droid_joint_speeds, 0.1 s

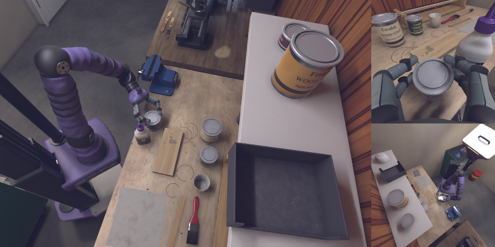R joints -48 8 -25 135 121 -78 53, 370 -92 81, 10 -90 -42, -99 -11 0, 45, tips 18 -35 146, 18 27 145, -18 42 147, -18 -42 147. Torso joints 395. Camera 181 -572 949, 30 38 -87, 84 -55 5

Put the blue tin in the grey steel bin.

[0.00, 0.00, 0.00, 0.00, 0.00, 0.00, 0.00, 0.49, 0.000, 0.000, 0.000, 0.000, 0.000, 0.000, 0.000, 0.000, 0.000, 0.000, 0.000, 0.000, 0.000]
